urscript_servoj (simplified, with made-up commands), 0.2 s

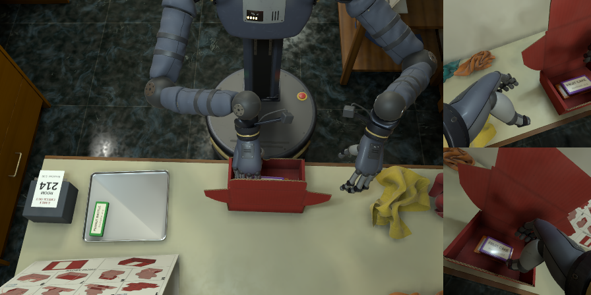R joints 62 15 -57 99 30 -96 67, 581 2 111, 1 15 -99, 100 -7 0, 58, tips 15 10 124, 21 83 126, 4 83 125, -12 84 122, -27 86 109. L joints 40 47 -25 109 56 -80 46, 566 235 120, -1 -38 -93, -100 -6 3, 80, tips 15 1 124, 21 -94 125, 4 -94 126, -13 -94 122, -27 -92 108. Torso joints 614. Base. Camera 1015 6 1218, -42 -9 -90, -7 100 -7
right: servoj([1.0777, 0.2582, -0.9966, 1.7310, 0.5313, -1.6734, 1.1755])
right: rq_move(100)
right: set_thumb([0.015, 0.010, 0.124])
right: set_index([0.021, 0.083, 0.126])
right: set_middle([0.004, 0.083, 0.125])
right: set_ring([-0.012, 0.084, 0.122])
right: set_little([-0.027, 0.086, 0.109])
left: servoj([0.7016, 0.8267, -0.4347, 1.9099, 0.9809, -1.4020, 0.8082])
left: rq_move(43)
left: set_thumb([0.015, 0.001, 0.124])
left: set_index([0.021, -0.094, 0.125])
left: set_middle([0.004, -0.094, 0.126])
left: set_ring([-0.013, -0.094, 0.122])
left: set_little([-0.027, -0.092, 0.108])
set_torso([0.614])
set_base([0.000, 0.000, 0.0000])

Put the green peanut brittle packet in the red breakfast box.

right: servoj([1.0481, 0.3514, -0.9457, 1.8044, 0.5225, -1.7467, 1.2311])
right: set_thumb([0.015, 0.009, 0.124])
right: set_middle([0.004, 0.083, 0.126])
right: set_little([-0.027, 0.085, 0.109])
left: servoj([0.7008, 0.8275, -0.4341, 1.9101, 0.9813, -1.4016, 0.8079])
left: rq_move(44)
left: set_thumb([0.015, 0.001, 0.125])
left: set_ring([-0.013, -0.095, 0.122])
left: set_little([-0.028, -0.095, 0.107])
